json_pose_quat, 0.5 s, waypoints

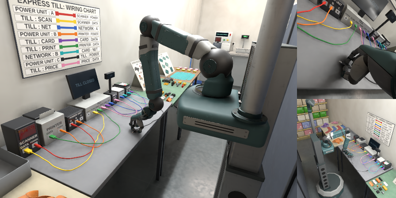R 425 -93 795, 4 8 -100, 91 -40 0, 1, tips 17 35 106, 19 56 107, 7 44 63. Base. Camera 22 709 1343, 36 -86 -36, -91 -40 5
{"arm": {"position": [0.425, -0.093, 0.795], "rotation": [0.022, -0.837, -0.546, -0.037], "gripper": 0.001, "thumb": [0.017, 0.035, 0.106], "index": [0.019, 0.056, 0.107], "middle": [0.007, 0.044, 0.063]}, "base": [0.000, 0.000, 0.000]}

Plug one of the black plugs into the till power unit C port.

{"arm": {"position": [0.427, -0.092, 0.795], "rotation": [0.064, -0.900, -0.403, -0.153], "gripper": 0.000, "thumb": [0.018, 0.040, 0.104], "index": [0.020, 0.052, 0.106], "middle": [0.007, 0.044, 0.064]}}
